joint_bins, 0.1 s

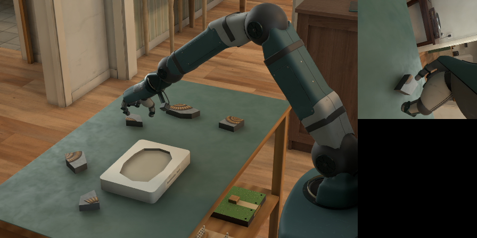R joints 17 32 97 4 -41, 683 -203 45, 14 -45 -88, 97 25 3, 37, tips 15 11 125, 18 83 126, 6 44 74. Torso joints 472. Base. Camera -97 1212 882, 37 -80 -47, -91 -41 -2

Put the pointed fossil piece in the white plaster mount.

127 129 125 127 116 98 128 128 128 127 128 128 128 128 128 128 128 128 128
